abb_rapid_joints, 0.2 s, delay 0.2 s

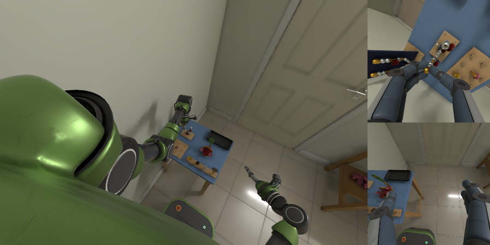R joints 16 -23 120 58 -78 44, 465 -189 275, 76 11 -64, 14 -99 0, 126, tips 0 -75 146, 12 74 147, -12 74 147. L joints 14 23 64 5 -108 16, 590 350 153, 27 16 -95, -84 -46 -31, 1, tips 0 9 145, 12 -9 146, -12 -8 146. Torso joints 810. Base. Head 32 56. Camera 94 39 1024, 47 30 -83, 54 -84 0
T_ROB_R: MoveAbsJ [15.7,-23.0,120.5,57.6,-77.9,44.1], vmax, fine, tool0;
T_ROB_R: g_MoveTo 126.1;
T_ROB_R: Set_thumb [0.0,-74.9,145.6];
T_ROB_R: Set_index [11.5,73.7,146.7];
T_ROB_R: Set_middle [-11.5,73.7,146.7];
T_ROB_L: MoveAbsJ [13.9,23.2,63.9,5.3,-108.5,15.7], vmax, fine, tool0;
T_ROB_L: g_MoveTo 0.8;
T_ROB_L: Set_thumb [0.0,9.2,145.0];
T_ROB_L: Set_index [11.5,-9.2,146.4];
T_ROB_L: Set_middle [-11.5,-8.2,146.3];
Set_torso [810.0];
Set_base [0.0,0.0,0.0];
Set_head [32.5,55.7];

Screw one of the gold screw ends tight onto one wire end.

T_ROB_R: MoveAbsJ [15.6,-22.9,120.4,57.6,-77.9,44.2], vmax, fine, tool0;
T_ROB_R: Set_index [11.5,73.6,146.8];
T_ROB_R: Set_middle [-11.5,73.6,146.8];
T_ROB_L: MoveAbsJ [14.7,23.5,63.4,-11.8,-105.4,-32.0], vmax, fine, tool0;
T_ROB_L: g_MoveTo 0.0;
T_ROB_L: Set_thumb [0.0,3.0,142.7];
T_ROB_L: Set_index [11.5,-5.2,144.8];
T_ROB_L: Set_middle [-11.5,-3.9,144.5];
Set_head [32.4,55.7];
